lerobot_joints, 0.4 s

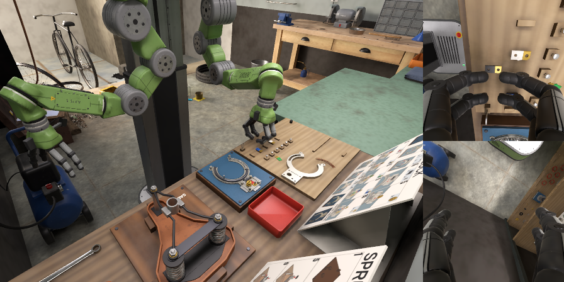R joints 92 -32 68 81 110 159 -12, 69 -525 845, 0 0 -100, 87 50 0, 126, tips 18 -74 147, 18 74 147, -18 74 147, -18 -74 147. L joints -13 -33 74 69 130 142 -41, 416 97 831, 0 -9 -100, 100 0 0, 14, tips 18 15 130, 18 -15 131, -18 -15 130, -18 14 130. Torso joints 663. Base. Camera 838 -564 1365, -59 57 -58, 69 72 1
{"right_j1.pos": 92.0, "right_j2.pos": -32.1, "right_j3.pos": 68.0, "right_j4.pos": 80.8, "right_j5.pos": 110.2, "right_j6.pos": 159.0, "right_j7.pos": -11.7, "right_grip.pos": 100, "right_thumb_x.pos": 18.4, "right_thumb_y.pos": -73.8, "right_thumb_z.pos": 146.7, "right_index_x.pos": 18.4, "right_index_y.pos": 73.7, "right_index_z.pos": 146.7, "right_middle_x.pos": -18.4, "right_middle_y.pos": 73.7, "right_middle_z.pos": 146.7, "right_ring_x.pos": -18.4, "right_ring_y.pos": -73.7, "right_ring_z.pos": 146.7, "left_j1.pos": -13.0, "left_j2.pos": -32.7, "left_j3.pos": 74.2, "left_j4.pos": 69.5, "left_j5.pos": 129.8, "left_j6.pos": 142.0, "left_j7.pos": -40.6, "left_grip.pos": 11, "left_thumb_x.pos": 18.4, "left_thumb_y.pos": 14.9, "left_thumb_z.pos": 130.3, "left_index_x.pos": 18.4, "left_index_y.pos": -14.8, "left_index_z.pos": 130.5, "left_middle_x.pos": -18.4, "left_middle_y.pos": -14.9, "left_middle_z.pos": 130.2, "left_ring_x.pos": -18.4, "left_ring_y.pos": 14.5, "left_ring_z.pos": 130.1, "t1.pos": 663.4, "forward.pos": 0.0, "left.pos": 0.0, "turn_left.pos": 0.0}

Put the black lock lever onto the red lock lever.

{"right_j1.pos": 91.9, "right_j2.pos": -32.1, "right_j3.pos": 68.0, "right_j4.pos": 80.8, "right_j5.pos": 110.2, "right_j6.pos": 159.0, "right_j7.pos": -11.7, "right_grip.pos": 100, "right_thumb_x.pos": 18.4, "right_thumb_y.pos": -73.8, "right_thumb_z.pos": 146.7, "right_index_x.pos": 18.4, "right_index_y.pos": 73.6, "right_index_z.pos": 146.7, "right_middle_x.pos": -18.4, "right_middle_y.pos": 73.6, "right_middle_z.pos": 146.7, "right_ring_x.pos": -18.4, "right_ring_y.pos": -73.6, "right_ring_z.pos": 146.7, "left_j1.pos": -13.1, "left_j2.pos": -32.8, "left_j3.pos": 73.6, "left_j4.pos": 69.6, "left_j5.pos": 130.4, "left_j6.pos": 141.3, "left_j7.pos": -41.1, "left_grip.pos": 22, "left_thumb_x.pos": 18.4, "left_thumb_y.pos": 21.9, "left_thumb_z.pos": 130.3, "left_index_x.pos": 18.4, "left_index_y.pos": -21.8, "left_index_z.pos": 130.5, "left_middle_x.pos": -18.4, "left_middle_y.pos": -21.9, "left_middle_z.pos": 130.2, "left_ring_x.pos": -18.4, "left_ring_y.pos": 21.4, "left_ring_z.pos": 130.1, "t1.pos": 663.5, "forward.pos": 0.0, "left.pos": 0.1, "turn_left.pos": 0.0}
